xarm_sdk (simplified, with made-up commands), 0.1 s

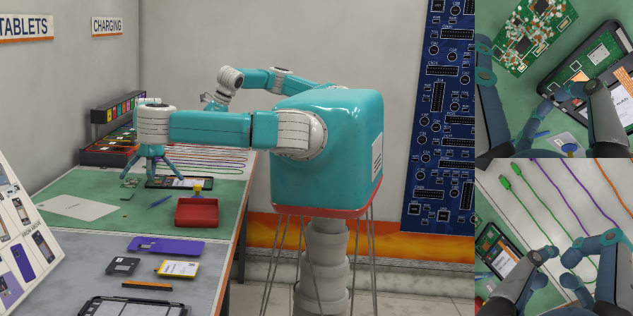R 468 -150 915, 33 12 -94, -88 -33 -35, 6, tips 0 0 123, 19 0 91, 0 19 91, -19 0 91. L 522 117 825, -2 -1 -100, 37 -93 0, 7, tips 0 10 111, 89 0 114, 0 -10 112, -89 0 114. Base. Camera -283 1464 1303, 35 -90 -25, -93 -38 4
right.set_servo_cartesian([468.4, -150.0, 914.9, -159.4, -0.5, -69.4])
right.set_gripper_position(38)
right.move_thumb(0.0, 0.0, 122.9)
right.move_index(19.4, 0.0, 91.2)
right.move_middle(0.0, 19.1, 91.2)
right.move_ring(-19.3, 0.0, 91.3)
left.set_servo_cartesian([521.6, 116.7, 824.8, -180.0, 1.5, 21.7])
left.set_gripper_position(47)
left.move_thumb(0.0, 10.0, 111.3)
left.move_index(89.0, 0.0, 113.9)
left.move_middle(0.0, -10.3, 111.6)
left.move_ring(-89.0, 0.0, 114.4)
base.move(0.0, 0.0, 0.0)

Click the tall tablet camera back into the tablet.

right.set_gripper_position(43)
right.move_index(19.0, 0.0, 91.7)
right.move_middle(0.0, 19.7, 91.5)
right.move_ring(-19.0, 0.0, 91.8)
left.set_servo_cartesian([522.4, 116.7, 813.3, -179.9, 1.5, 21.7])
left.set_gripper_position(0)
left.move_thumb(0.0, 7.9, 110.0)
left.move_index(88.2, 0.0, 114.0)
left.move_middle(0.0, -6.9, 109.7)
left.move_ring(-88.1, 0.0, 114.4)
